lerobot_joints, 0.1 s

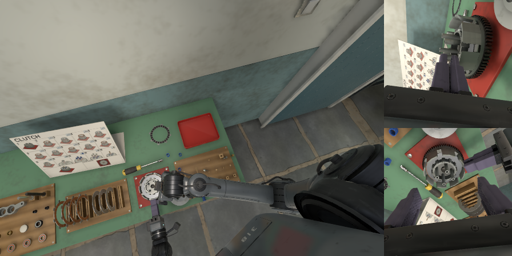R joints -9 7 -43 107 -7 -76 7, 307 45 981, 21 26 -94, -70 71 5, 94. L joints -28 4 -9 67 -15 37 77, 297 127 858, 91 -38 -20, -18 8 -98, 6. Torso joints 667. Base. Head -39 69. Camera 203 -36 1774, 28 -23 -93, -64 -77 0
{"right_j1.pos": -9.3, "right_j2.pos": 7.0, "right_j3.pos": -43.1, "right_j4.pos": 107.5, "right_j5.pos": -7.4, "right_j6.pos": -76.5, "right_j7.pos": 6.5, "right_grip.pos": 100, "left_j1.pos": -27.5, "left_j2.pos": 4.0, "left_j3.pos": -9.3, "left_j4.pos": 67.5, "left_j5.pos": -15.2, "left_j6.pos": 37.4, "left_j7.pos": 77.4, "left_grip.pos": 6, "t1.pos": 667.1, "forward.pos": 0.0, "left.pos": 0.0, "turn_left.pos": 0.0, "pan.pos": -39.5, "tilt.pos": 68.8}

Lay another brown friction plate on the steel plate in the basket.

{"right_j1.pos": -9.1, "right_j2.pos": 7.0, "right_j3.pos": -43.1, "right_j4.pos": 107.4, "right_j5.pos": -7.3, "right_j6.pos": -76.5, "right_j7.pos": 6.5, "right_grip.pos": 100, "left_j1.pos": -32.6, "left_j2.pos": 5.8, "left_j3.pos": -7.8, "left_j4.pos": 76.3, "left_j5.pos": -13.7, "left_j6.pos": 32.1, "left_j7.pos": 75.6, "left_grip.pos": 9, "t1.pos": 667.1, "forward.pos": 0.0, "left.pos": -0.1, "turn_left.pos": 0.0, "pan.pos": -39.5, "tilt.pos": 68.8}
